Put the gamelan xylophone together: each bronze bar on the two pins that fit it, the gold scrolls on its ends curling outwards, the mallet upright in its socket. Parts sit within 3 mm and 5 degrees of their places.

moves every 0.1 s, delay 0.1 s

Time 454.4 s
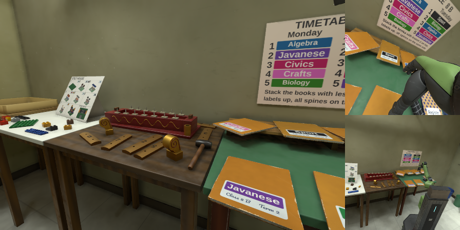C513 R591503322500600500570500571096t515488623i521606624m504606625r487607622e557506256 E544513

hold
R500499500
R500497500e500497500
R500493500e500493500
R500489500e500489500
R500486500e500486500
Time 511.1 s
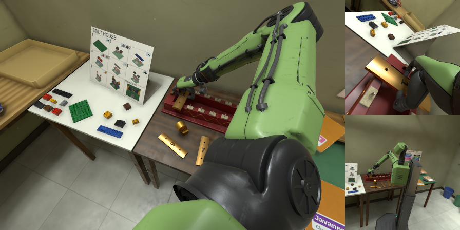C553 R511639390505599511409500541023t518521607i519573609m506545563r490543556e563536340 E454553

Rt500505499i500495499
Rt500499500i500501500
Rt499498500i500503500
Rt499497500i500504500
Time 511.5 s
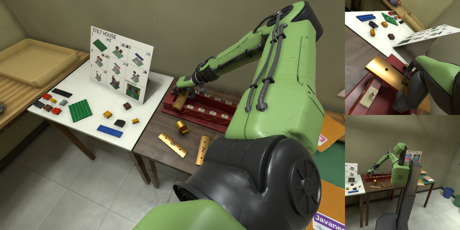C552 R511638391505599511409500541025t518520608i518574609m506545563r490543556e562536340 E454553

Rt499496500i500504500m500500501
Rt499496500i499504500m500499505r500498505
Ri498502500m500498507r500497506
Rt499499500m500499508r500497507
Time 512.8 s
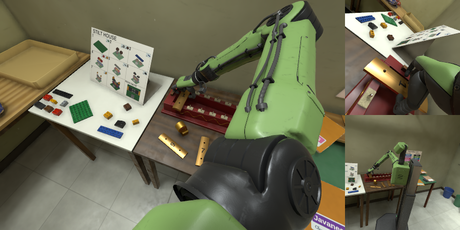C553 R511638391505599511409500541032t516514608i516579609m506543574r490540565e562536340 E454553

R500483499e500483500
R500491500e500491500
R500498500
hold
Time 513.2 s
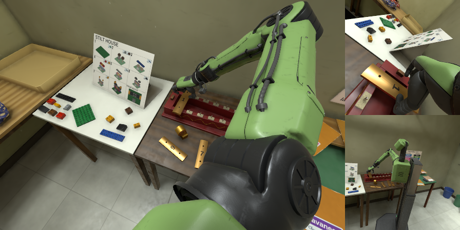C552 R511638391505599511409500541032t516514608i516579609m506543574r490540565e562536341 E454553

hold
hold
hold
B494500491
B483500476
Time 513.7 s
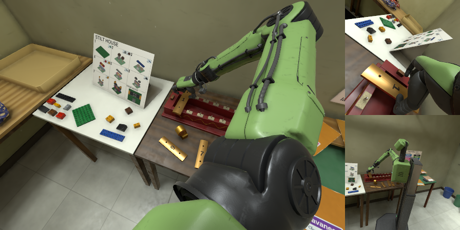C552 R511638391505599511409500541032t516514608i516579609m506543574r490540565e562536340 E454553

R502499499 B471501457
R505498497 B461502444
B456503436
R501499499 B455503437
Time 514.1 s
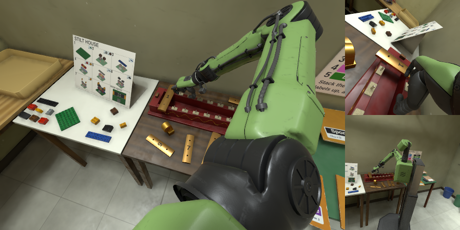C553 R511639390505599511409500541032t516514608i516579609m506543574r490540565e563536340 E454553

B460502443
B468501456
B479501471
R497501501 B492500486
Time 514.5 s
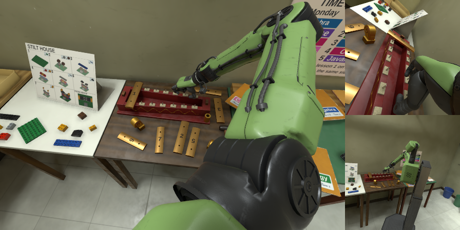C552 R511638391505599512409499541032t516514608i516579609m506543574r490540565e562536341 E454553

B505500487
B516500473
B524499454
B529499440
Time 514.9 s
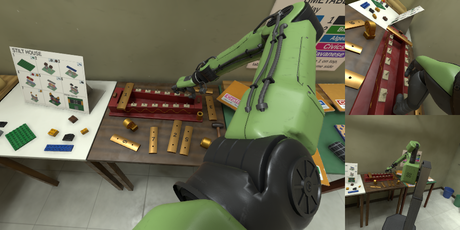C552 R511638391505599512409500541032t516514608i516579609m506543574r490540565e563536341 E454553

B531498436
R501500500 B530499440
R500500500 B525499451
B517500467
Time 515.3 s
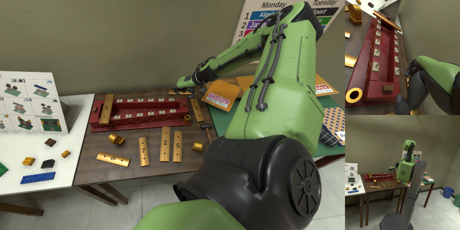C552 R511639391505599511409500541032t516514608i516579609m506543574r490540565e563536340 E454553

R500499499 B507500485
R499498498
hold
hold
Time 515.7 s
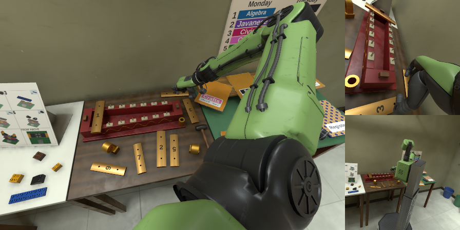C552 R511638391505599511409500541032t516514608i516579609m506543574r490540565e562536340 E454553

hold
hold
hold
hold
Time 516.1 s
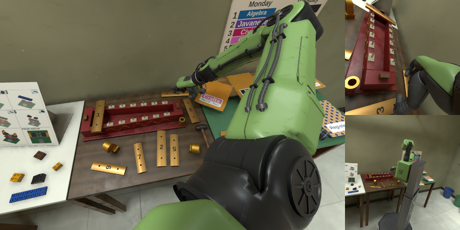C552 R511638391505599511409500541032t516514608i516579609m506543574r490540565e562536340 E454553

R502500501503503502500t500502500i500498500
R505501503506507505500t500505500i500495499m500500498r500500499
R508502504509510507500t500502500i500498500m500500501r500500501
R509503505511512507500t500504499i500496499m500500499r500500499
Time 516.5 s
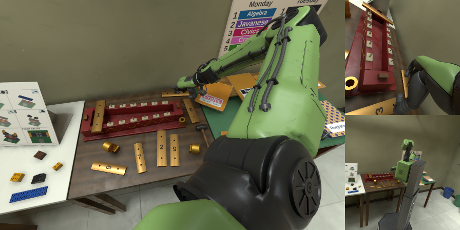C552 R512638391502599515411495545029t516516608i516577608m506543574r490540565e567539338 E454553

R508504505512513507500t500498499i500502499m500500501r500500501
R506505506511513507500
R504505508511514506500
R502506510510515505500
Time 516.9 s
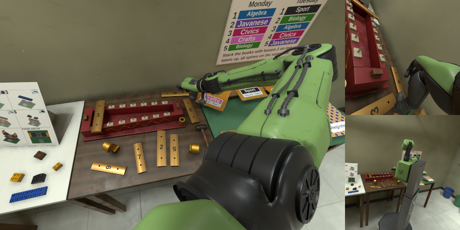C552 R515640394496595531422478559028t516517607i516577607m506543574r490540566e580554328 E454553

R500508512509516505500
R498510515507517504500
R495511517506518502500
R492512520503518500500
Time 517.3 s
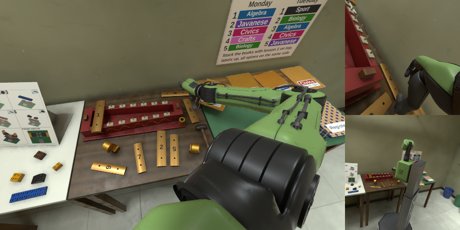C552 R516643400499590544440465571030t516516607i516578607m506543574r490540566e582578317 E454553

R490513523500518499500
R489514526497518498500
R488514527494518498500
R488513526491516498500
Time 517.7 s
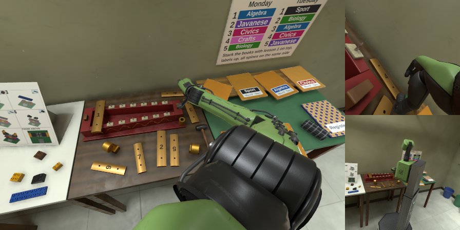C552 R512649409512590543460465585030t516516607i516578607m506543574r490540566e566601314 E454553

R487512523489515498500
R486513519487513499500
R486513515487512500500
R486513512486510501500
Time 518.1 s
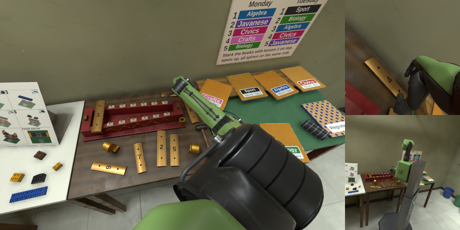C552 R507656418522595524480481596030t516516607i516578607m506543574r490540566e541608321 E454553

R488510509488508501500
R491507505491506501500
R496503502495503500500
hold
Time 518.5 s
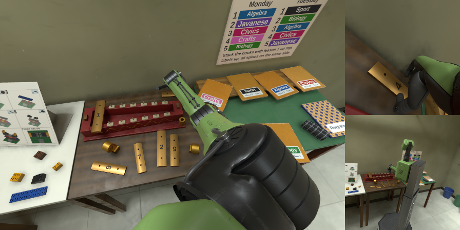C552 R501661421522597504492498600030t516516607i516578607m506543574r490540566e524603328 E454553

R501500500
hold
hold
R500505500e500505500
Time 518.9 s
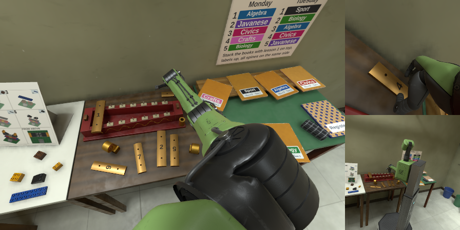C552 R501661421522597502493500600030t516516607i516578607m506543574r490540566e523602329 E454553

R500513500e500513500
R500519500e500519500
R499518500e500519500
R499511500e500513500
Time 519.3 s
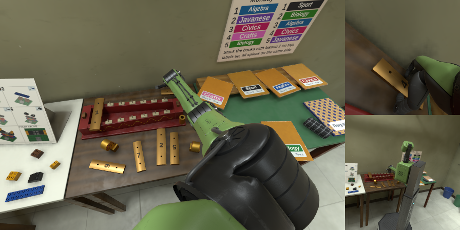C552 R501661421522597502493500600030t516516607i516578607m506543574r490540566e523601329 E454553

R500505499i500500501
hold
hold
hold
Rt502502500i500497501
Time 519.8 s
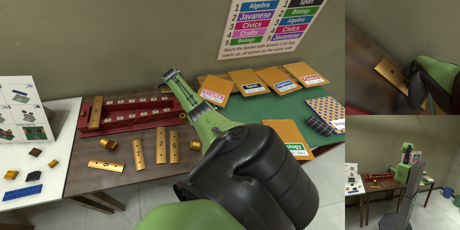C552 R501660422522598503493499600029t515516607i516578607m506543574r490540566e523602330 E454553

Rt502505500i501495501
hold
Rt501505500i501495501
Rt500499500i500495500
Ri500498500
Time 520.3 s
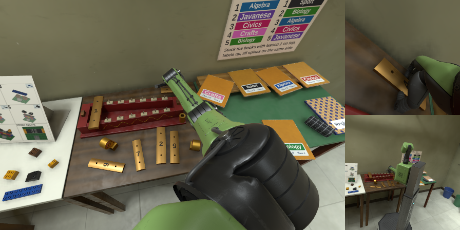C552 R501660422522598503493499600023t516520607i517574607m506543574r490540566e523602330 E454553

Rt500504499i501494499m500500499r500500499
Rt501513497i502488496m500500497r500500497
Rt502520494i503482493
Rm500500497r500500497
Rt502520493i503481492m500500497r500500497
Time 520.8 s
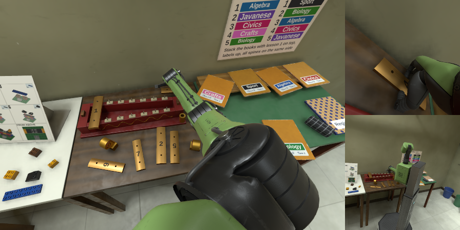C552 R501660421522598503493499600022t516521606i517572607m506544572r490540564e523602330 E454553

Rm500500497
Rm500500497r500500497
hold
R501500499m500500497r500501497e500496499
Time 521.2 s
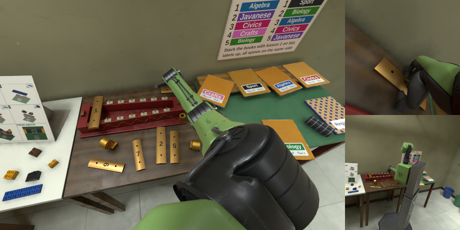C552 R501660421522598503493499600021t516521606i517572607m506544568r490540560e523602330 E454553

R501492499e500488499
R501484500t502519494i503482493m500500497r500501498e501482499
R500479500t501519492m500501498r500501498e501481500
R500481499t501520492i503481491e501486500
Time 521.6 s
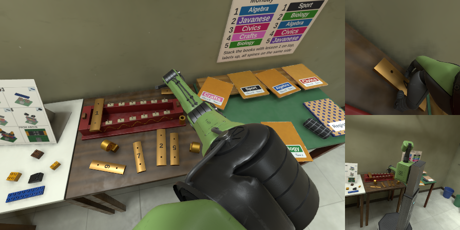C553 R501662420522597502493500600021t517522607i517571608m506544564r490541557e523603328 E454553

Rm500501499r500501499
Ri504481491r500501499
R499498501
hold
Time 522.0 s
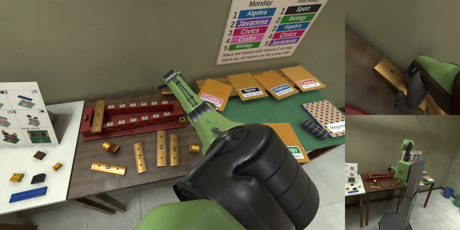C553 R501661420522597502493500600022t517522607i517571608m506545563r490543556e523602328 E454553

hold
R503492497505498500500
R509488495509495499500
R515484492513492499500
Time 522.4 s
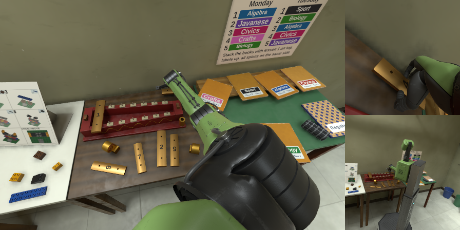C553 R503660420523597507491495599022t517522607i519571608m506545563r490543555e526603327 E454553

R516480489515490500500
R517478486516488500500
R517476486515487501500
R517475485513486502500
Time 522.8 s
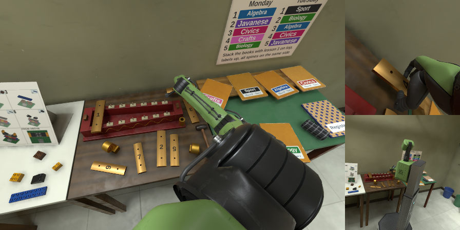C553 R510652417520593531476474593022t517522607i519571608m506545563r490543555e546607319 E454553

R518475485511485502500
R517476484508483501500
R515478484504482500500
R512483484500482498500
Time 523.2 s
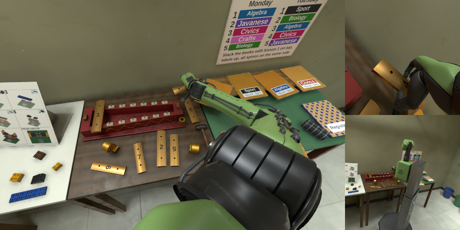C553 R517642412509587548456460580022t517521607i519571608m506545563r490543555e570594316 E454553

R509488484497482496500
R506491485495482495500
R504494487493483494500
R502495488492484494500
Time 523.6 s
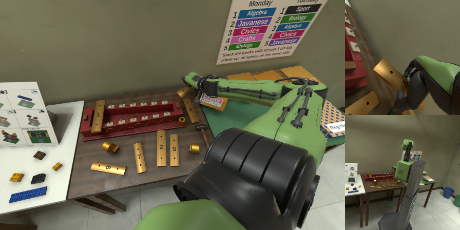C553 R520638406501589545434467567022t517521607i519571608m506545563r490543555e582571321 E454553

R501496490491484493500
R499497491491485492500
R497498492491485492500
R495498493491485492500
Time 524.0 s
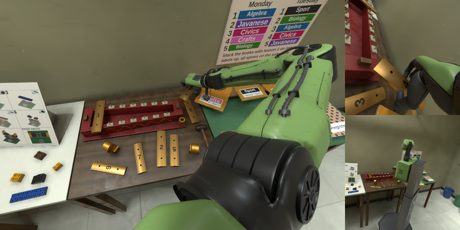C553 R520638401501594534417482553022t517521607i519571608m506545563r490543555e578552329 E454553

R495498494491486492500
R496498495492489493500
R497498496494492495500
R498498497497496497500
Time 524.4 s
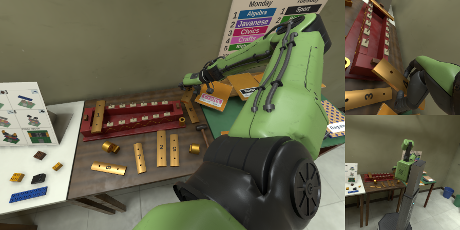C553 R519638398506597522407497537022t517522607i519571608m506545563r490543555e569540337 E454553

R499498499499499499500t502520492
hold
hold
B500500501
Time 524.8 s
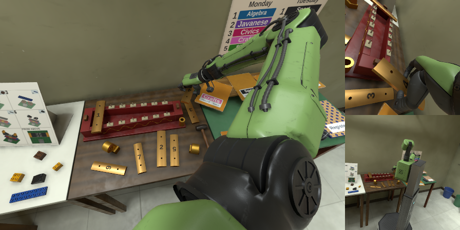C553 R519638397507598521406499535022t518522607i519571608m506545563r490543555e566538338 E454553

B498500508
R499498500 B494500521
R498497500 B489500537
B486499551
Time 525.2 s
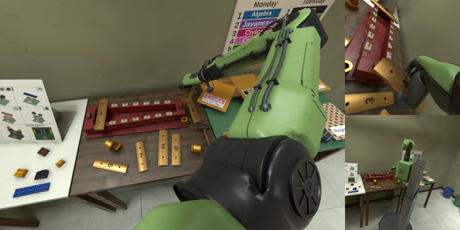C553 R519638397507598521406499535022t518522607i519571608m506545563r490543555e567538338 E454553

R497497499 B483499562
B481499569
B480499573
R500498499500499500500 B479498576
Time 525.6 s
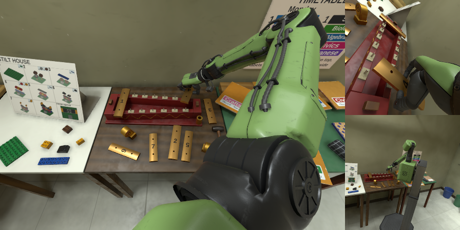C553 R518638397507598521406499535022t518522607i519571608m506545563r490543555e568538337 E454553

B480498573
B481499567
B484499556
R500499500 B487499545
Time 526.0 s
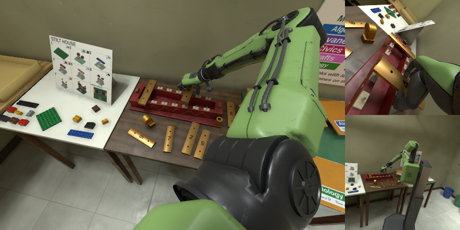C553 R518638397507598521406499534022t518522607i519571608m506545563r490543555e567538338 E454553

B491499532
R500499501 B496500516
R501500501500501500500
hold
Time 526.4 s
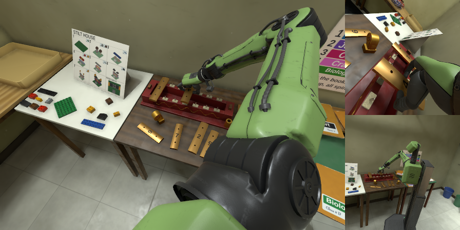C552 R518638397507598521406499535022t518522607i519571608m506545563r490543555e566538339 E454553

hold
hold
R499497499
hold
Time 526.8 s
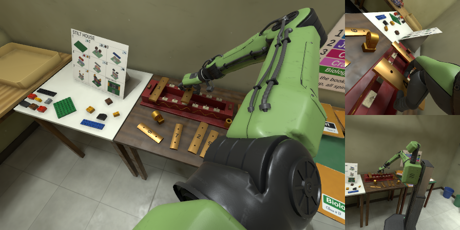C553 R519638397507598521406499535022t518522607i519571608m506545563r490543555e566538339 E454553

hold
R497494502
R495491503501499499500
R496493503
hold
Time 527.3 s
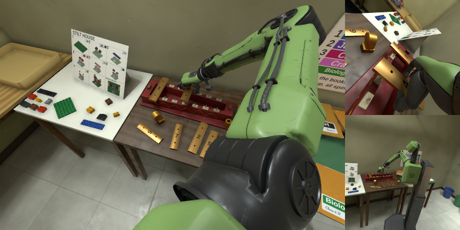C553 R517637398507597521406500534022t518522607i519571608m506545563r490543555e565537339 E454553

hold
R499499500e499502500
R499503500e499507500
R499509500e499513500
